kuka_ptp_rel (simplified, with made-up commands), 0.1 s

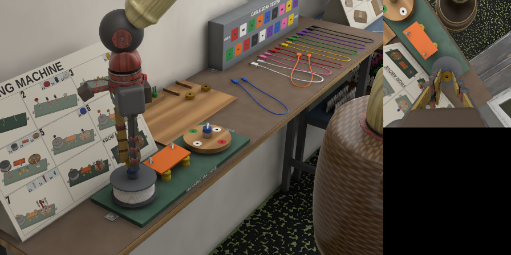R joints -41 21 28 87 0 45 168, 476 393 115, -1 -1 -100, -80 59 0, 27. Torso joints 257. Base. Camera -178 1136 761, 48 -71 -51, -83 -56 0

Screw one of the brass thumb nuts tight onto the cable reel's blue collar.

GRIP(42.1)
